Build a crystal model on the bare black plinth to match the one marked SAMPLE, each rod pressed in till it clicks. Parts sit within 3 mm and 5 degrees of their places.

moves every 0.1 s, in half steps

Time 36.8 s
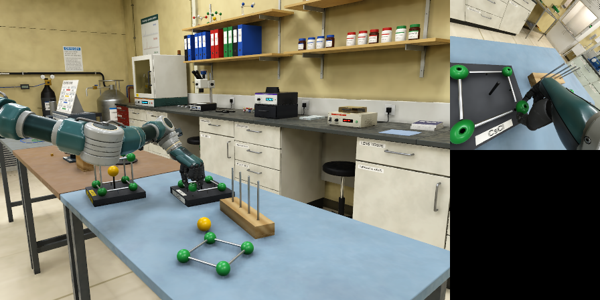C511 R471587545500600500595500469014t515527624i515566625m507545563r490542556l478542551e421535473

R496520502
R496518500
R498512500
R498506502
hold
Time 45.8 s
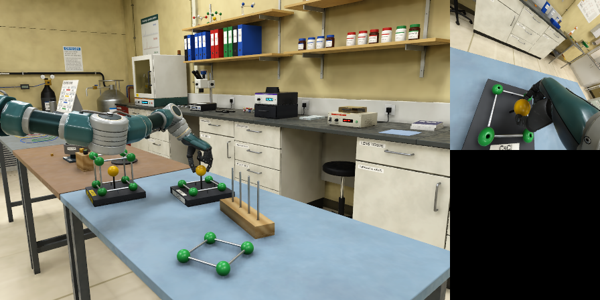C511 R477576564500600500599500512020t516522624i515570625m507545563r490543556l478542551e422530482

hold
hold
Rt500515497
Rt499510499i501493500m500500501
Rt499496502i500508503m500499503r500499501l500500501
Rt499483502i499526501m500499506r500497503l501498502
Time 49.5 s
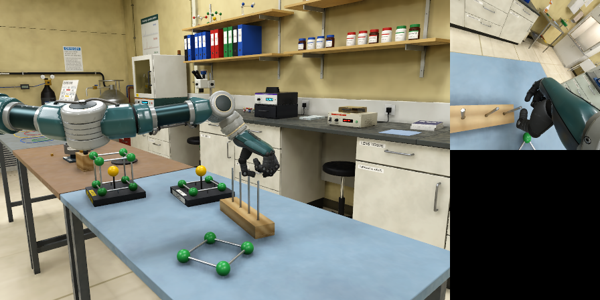C511 R522563482500600500599501489009t517530606i518564607m506544574r490541565l479539559e420520453

R496498500r500500501
hold
R496508500t500501500i500499500
R496520502t500503499i500497499m500500498r500500499l500500499
R496528502500500498500t500501500i500499500m500500499r500499500l501500500
R496528500t500503499i500497499m500500499r500500499l500500499
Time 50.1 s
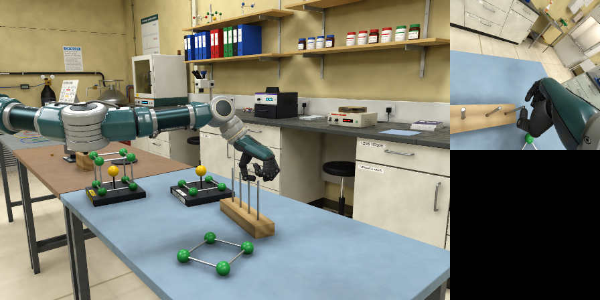C511 R522566483500600500599500489008t517531606i518563607m506544573r490540566l478539559e420522453

R496520498t500500501i500499501m500500501r500500501l500500501
Rt500501500i500498500r500500499l500500499
R494500503t500499501i500501501r500500501l500500501
Ri500500501
Ri500500501
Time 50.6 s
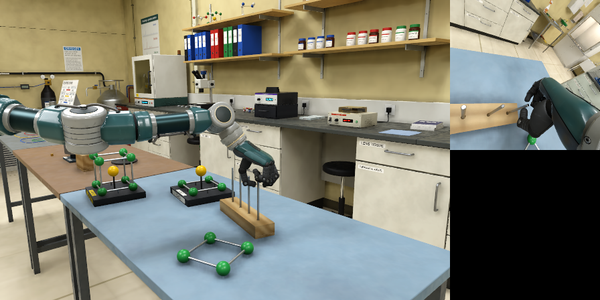C511 R522570483500600500599500489006t517532606i518563608m506544574r490540566l478539559e420523453

Ri500499500
hold
R496496500i500500499
hold
hold
Rt500501500
Rt500505500i500495500
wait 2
Ri500495500
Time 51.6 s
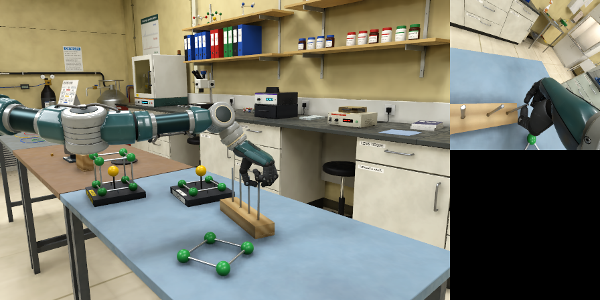C511 R522570482500600500599500489001t517536606i518559608m506544574r490540567l478539560e420523453

Rt500501500i500495500
Rt500501500i500495500
Rt500502500i501495500
Rt500500499i500498499r500500499l501500499
Rt501502497i501497497m500500498r500500497l501500498
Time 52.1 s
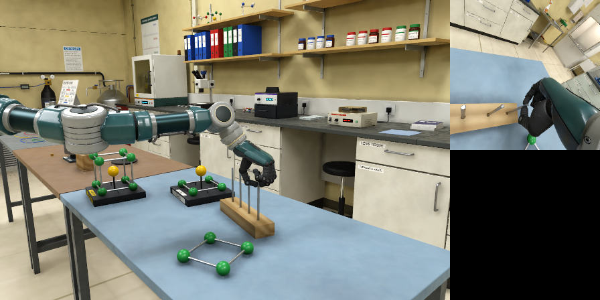C511 R522570482500600500599500489000t517536607i519554609m506544574r490540566l479539560e420523453

Rt501504496i501496496m500500497l501500497
Rm500500497r500500497
Rt501505498i501496498m500500497r500500497l501500497
R494486501m500500497r500500497
R494470501m500500497r500500497l500500498
R496456500m500500497r500500497l500500498
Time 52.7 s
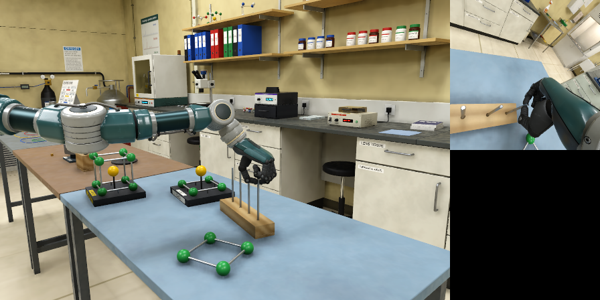C511 R522567482500600500599500489000t518537605i520554607m506544569r491540561l479539555e420522452

R496450500
R494438503i500495498m500500497r500501497l500501498
R496418502
R494404503m500500497l500501498
R492400505500498500500
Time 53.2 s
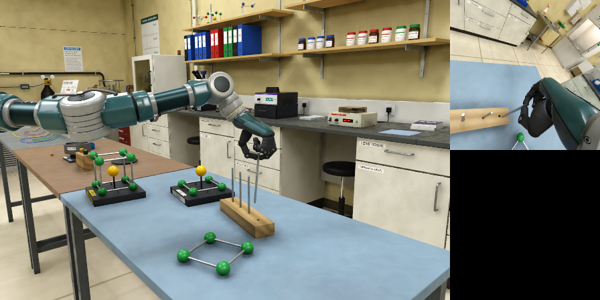C511 R522548483500600500599500489000t518537605i519553608m506544565r491541558l479540552e421514453

R487408511m500501498r499501499l500501499
R480424524500498500500
R468440542500494500500
R458452557500492500500r500501499l500501499
R447466568500490498500
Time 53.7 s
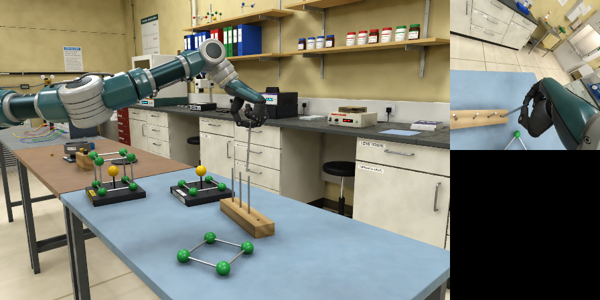C511 R516529491501600500600499493000t518537605i519553608m506545563r490542557l478541551e421507455

R438480579500490498500e500514496
R434494583500490498500e502516500
R436504585500488498500
R436510585502488500500
R435518585502488500500
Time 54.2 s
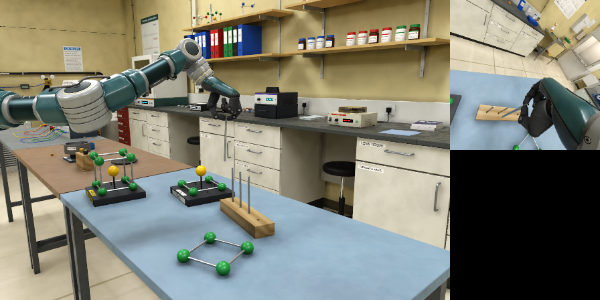C511 R500528513503600500600497503000t518537605i519553608m506545563r490542556l478542551e420510453

R436520585500488500500
R436524583500488500500
R436526585500488498500
R436528583500488498500
R438530581500490500500
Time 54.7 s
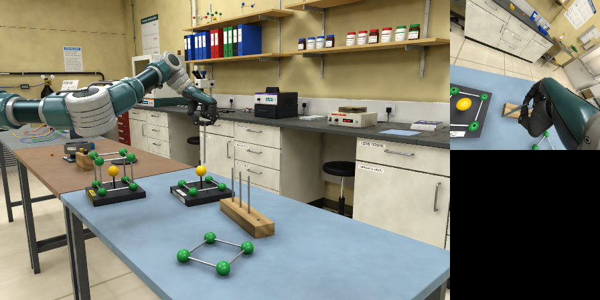C511 R483535535505600500599495514000t518537605i519553608m506545563r490542556l478542551e422513459

R438532581502490500500
R438534583502488498500
R438536581500488498500
R440536579500490498500
R442536576500490498500
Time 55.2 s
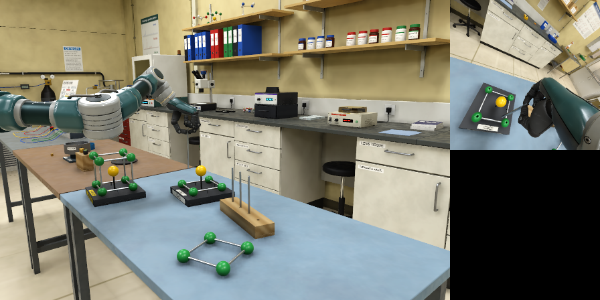C511 R468544555506600501597494523000t518537605i519553608m506545563r490542556l478542551e424517470

R449534568500490500500
R459526551500492500500
R475520531
R487520511
R496520500
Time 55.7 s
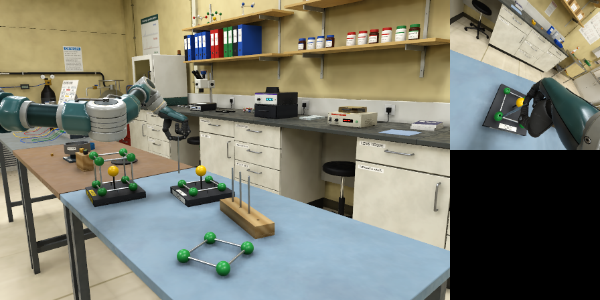C511 R458552568506600502595494529000t518537605i519553608m506545563r490542556l478542551e424521478

R498518500
R498514502
R496510500
R496506500
hold
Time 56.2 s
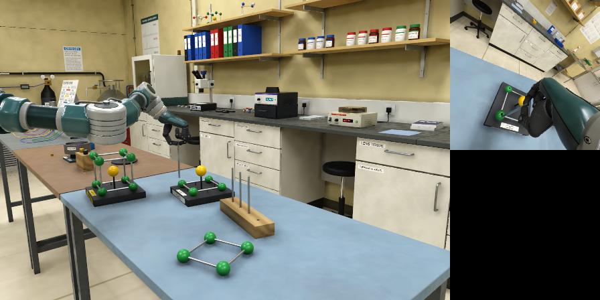C511 R458557568506600502595494529000t518537605i519553608m506545563r490542556l478542551e424522477

R498498500
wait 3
R498500502
R500502504t500504499i501495497r500501500
R503504506
R505502506
